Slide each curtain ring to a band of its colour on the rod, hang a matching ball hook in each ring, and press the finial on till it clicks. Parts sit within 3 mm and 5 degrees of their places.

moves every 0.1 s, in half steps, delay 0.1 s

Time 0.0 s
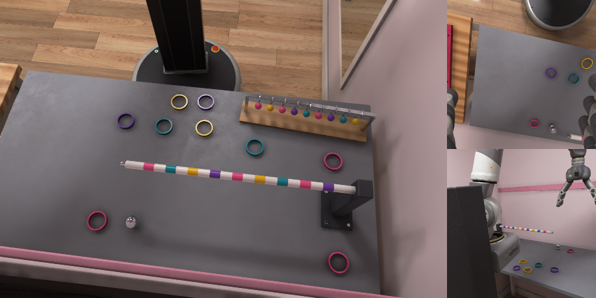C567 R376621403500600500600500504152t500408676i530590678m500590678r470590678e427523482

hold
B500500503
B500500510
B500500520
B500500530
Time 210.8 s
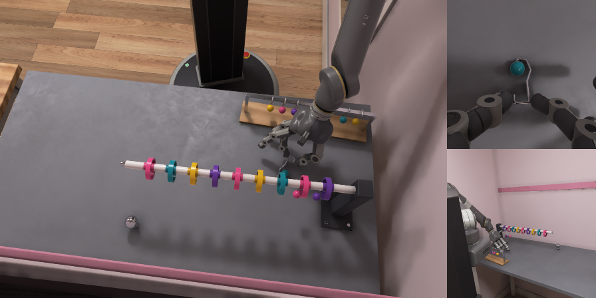C567 R550732342475591467420500560023t500476676i530595676m500522678r470595676e576597432

R494488489503510508500t500492500i500516492r500519490
R491496483502514513500i500517490r500519489
R492500485501512511500t500497500i500516489r500514490
R494500489500510508500i500514490r500509493
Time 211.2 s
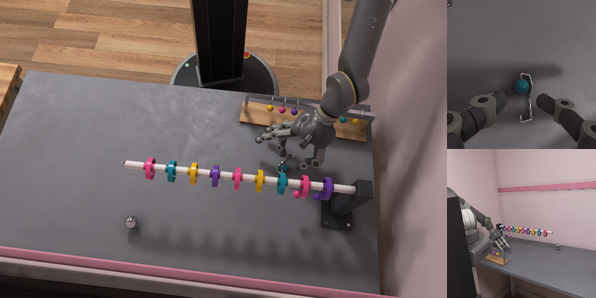C567 R548730339466590472426493567037t500468676i530613666m500529678r470614666e581605435

Rr500510492
R500500497i500507495
hold
Rr500502498
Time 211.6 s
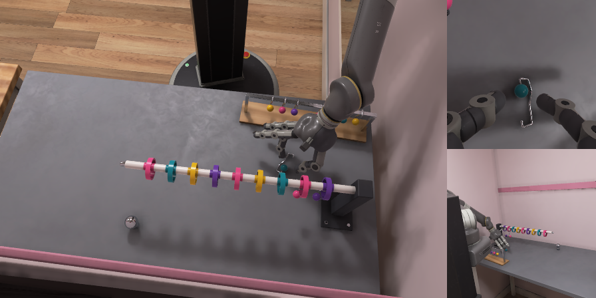C567 R548730338463589473428492569038t500468676i530624658m500529678r470624658e581607435

R499502501i500501499r500501499
R494516497500502500500
R490530493r500502498
R487536491500502500500i500502498
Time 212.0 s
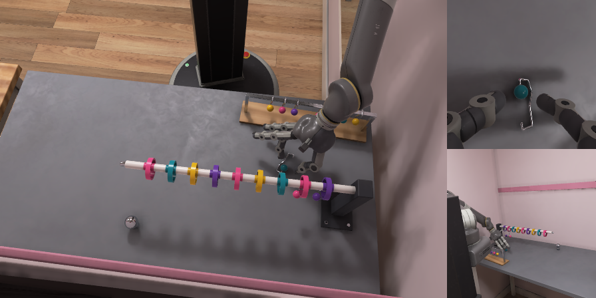C567 R546733338463589473429491569038t500468676i530623659m500529678r470623658e581610433

R488530492500504500500
R493518496
hold
Ri500503497
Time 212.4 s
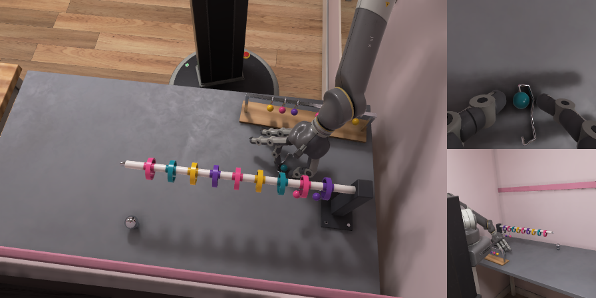C567 R545737336462589474430491571038t500468676i530623659m500529678r470623659e581614431

hold
Rt500504500i500502498m500496500r500502498
Rt500505500m500495500
Rt500505500m500495500
Rt500505500m500495500
Rt500505500m500495500
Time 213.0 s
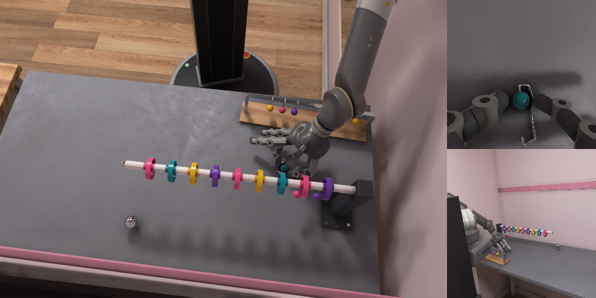C567 R545737336463589474430491571030t500472676i530622660m500525678r470622659e581614431

Rt500505500m500495500
Rt500505500m500495500
Rt500505500m500495500
Rt500505500m500495500
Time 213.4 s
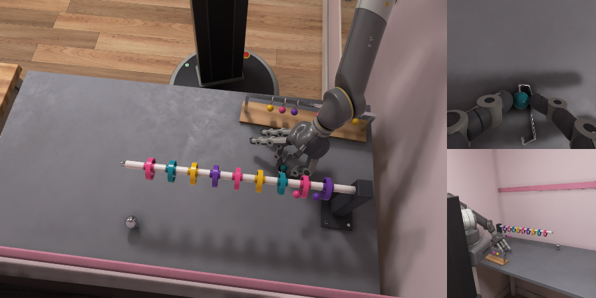C567 R545738336462589474430491571019t500478676i530622660m500520678r470622659e581614431

Rt500502499m500495498r500502498
Rt500506497i500499500m500489495r500499501
Rt500510496i500495504m500484493r500495504
R500496500i500493506r500492506
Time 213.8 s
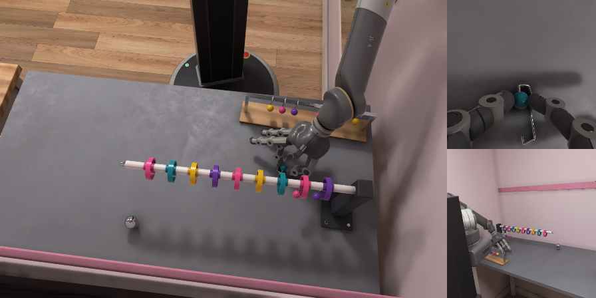C567 R545737336462589474430491571015t500479676i530619662m500517678r470621661e581614431

R500476500500502497500t500511496i500494504m500485494r500491507
R497454500500504492500i500495503r500492506
R496444499499512480500i500496503r500492505
R493448499497518470500i500492505r500496503
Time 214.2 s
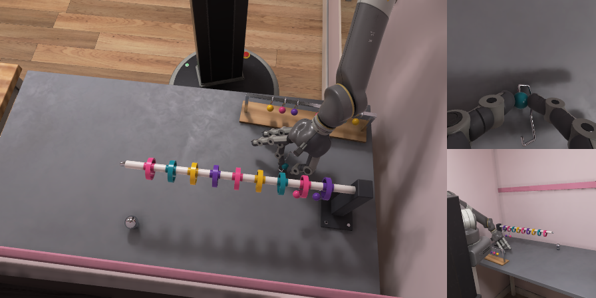C567 R545732336465590474431494572014t500480676i530611668m500517678r470612667e580608431

R493450499498522463500i500493504r500496502
R493448499500524459500i500497501r500496502e412400463
R491446498498526458500i500497501r500498501e399402465
R491446498498526458500i500495502r500496502
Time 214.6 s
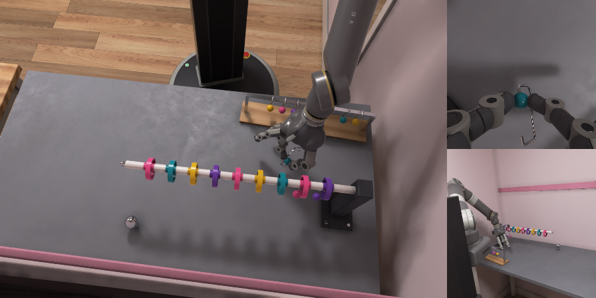C567 R544721336485596476444512582014t500480676i530603672m500517678r470605672e565588425

R493448499498526458500i500494503r500495502
R493450499498526458500i500494503
R491456498498526458500i500495502r500495502
R491462498500526459500r500495502
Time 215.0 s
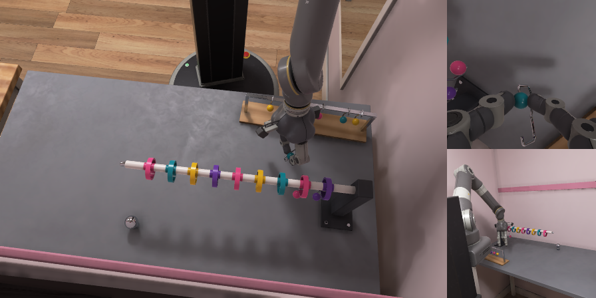C567 R543709336511596474469528591014t500480676i530598675m500517678r470600674e543570420

R491468498498528460500
R491472498500530462500
R489480498501530460500
R489486498501530460500
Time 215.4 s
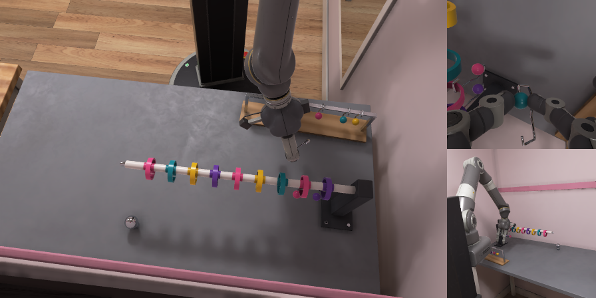C567 R542702335532589467499535594014t500480676i530594676m500517678r470595676e524562419

R488492495501532463500
R490496496503532464500
R490500496503532464500
R488502495503534464500
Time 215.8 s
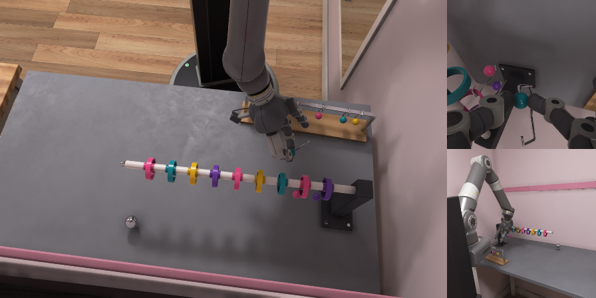C567 R539699334548577457535528589014t500480676i530594676m500517678r470595676e509562415

R489504498503534464500
R490502496503532464500
R491506492500534465500
R491514489500534465500
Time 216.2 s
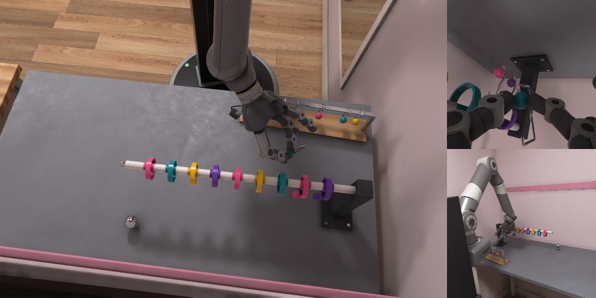C567 R537699333554565447560515579014t500480676i530594676m500517678r470595676e504565412

R495522485500534467500
R496528480499536469500
R497536476496534472500
R499542472495530476500
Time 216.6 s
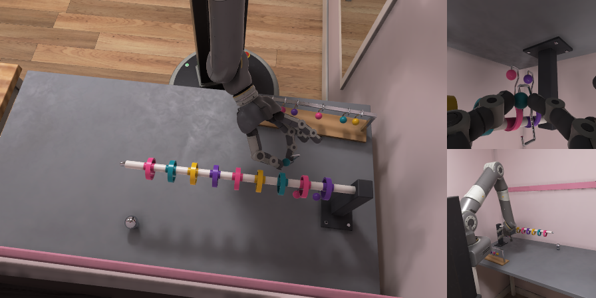C567 R536703329552552432581497559014t500480676i530594676m500517678r470595676e498573405

R500542473496524483500
R505534480497516489500
R504518490497508494500
R500506497
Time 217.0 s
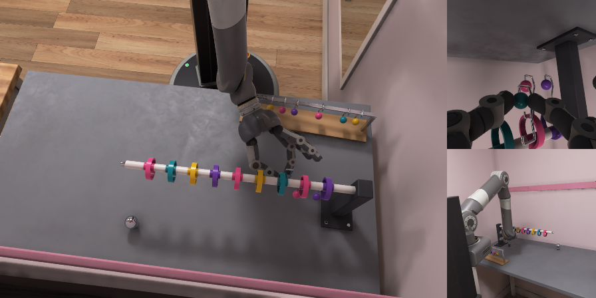C567 R536712323545543422589486543014t500480676i530594676m500517678r470595676e496586396

hold
hold
R499498486500502500500
R497498470
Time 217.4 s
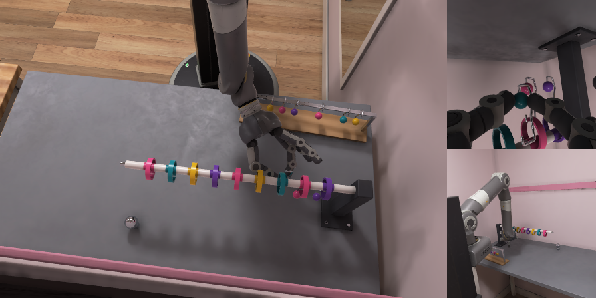C567 R536713322544542421590486542014t500480676i530594676m500517678r470595676e496587396

R497500465501502499500
R494500468
R490498478500502500500
R484498488500502497500
